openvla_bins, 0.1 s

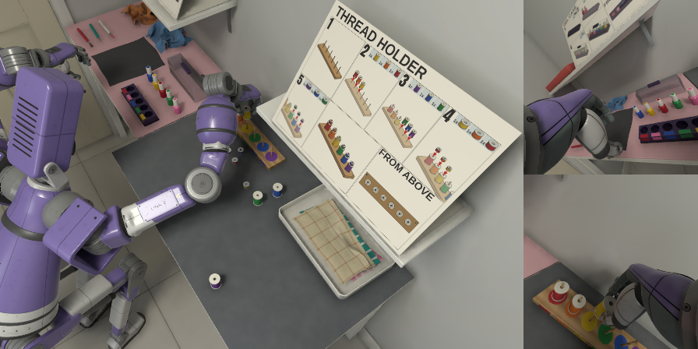R -51 -218 1318, 1 53 85, 76 -56 34, 22, tips 15 27 125, 21 65 126, 4 62 125, -13 58 122. L -598 -351 1302, 16 28 95, -44 88 -18, 40, tips 15 -19 124, 21 -74 126, 4 -74 125, -13 -74 122. Base. Camera 1081, 0 -56 -83

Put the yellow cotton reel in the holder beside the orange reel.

128 129 129 128 128 128 18 128 128 128 128 128 128 128 128 128 128 128 128 128 128 128 128 128 128 106 128 128 128 128 128 128 128 128 128 128 128 128 128 128 128
